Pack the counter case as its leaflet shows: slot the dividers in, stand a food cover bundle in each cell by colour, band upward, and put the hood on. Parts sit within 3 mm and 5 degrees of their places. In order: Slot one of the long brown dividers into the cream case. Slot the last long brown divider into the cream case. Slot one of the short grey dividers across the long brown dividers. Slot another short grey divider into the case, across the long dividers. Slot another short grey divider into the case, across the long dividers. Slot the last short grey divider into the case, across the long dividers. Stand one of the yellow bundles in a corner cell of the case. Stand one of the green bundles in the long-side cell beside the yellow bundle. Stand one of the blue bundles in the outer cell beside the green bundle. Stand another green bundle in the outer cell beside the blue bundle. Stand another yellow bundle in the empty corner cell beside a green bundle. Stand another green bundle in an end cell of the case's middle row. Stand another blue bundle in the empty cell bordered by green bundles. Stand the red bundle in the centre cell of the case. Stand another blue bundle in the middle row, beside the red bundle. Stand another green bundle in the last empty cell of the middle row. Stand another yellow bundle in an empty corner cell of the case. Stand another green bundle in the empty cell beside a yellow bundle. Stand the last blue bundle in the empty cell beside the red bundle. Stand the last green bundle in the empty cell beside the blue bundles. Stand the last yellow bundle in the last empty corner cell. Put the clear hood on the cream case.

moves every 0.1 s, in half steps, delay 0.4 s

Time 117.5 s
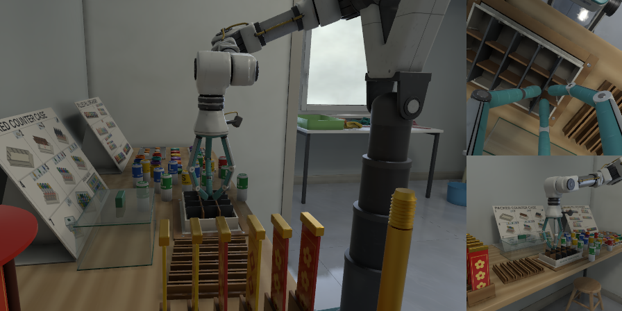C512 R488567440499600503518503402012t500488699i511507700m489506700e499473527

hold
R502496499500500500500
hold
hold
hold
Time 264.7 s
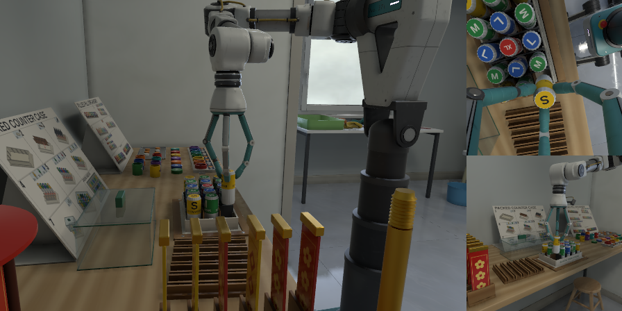C512 R499556438502600498583497444027t500481699i517510699m482510699e491455526

hold
hold
hold
Rt500507498i489494496m511493496
Rt500502500i496498499m504498499
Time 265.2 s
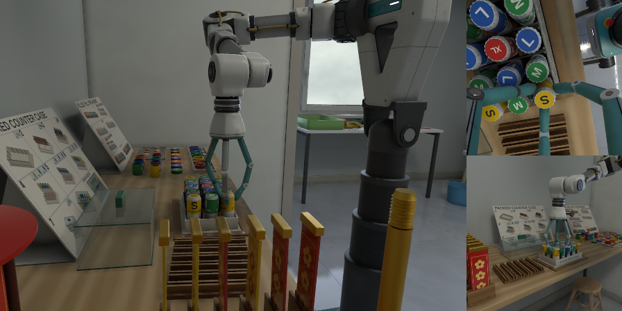C512 R499568438502600498583497444027t500481699i517510699m482510699e491462524

R502500499t500499500i501500500m499500500
Rt500499500i501501500m499501500
R502496499t500498500i501501500m499501500
R502486499i501501500m499501500
R502468499
R502448499t500499500
R498422497500498500500t500498500i501500500m499500500
R488404493500494500500i501501500
R459414481501482502500e499444498
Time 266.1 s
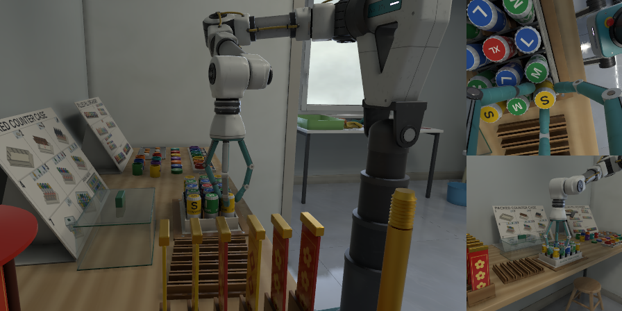C512 R499569438502600498583497444032t500478699i519511699m480512699e491462524

R427442468501470502500t500499500e498458478
R402472458501458502500i501500500
R390488454501454502500
R387496454501452502500
R387496454502452503500
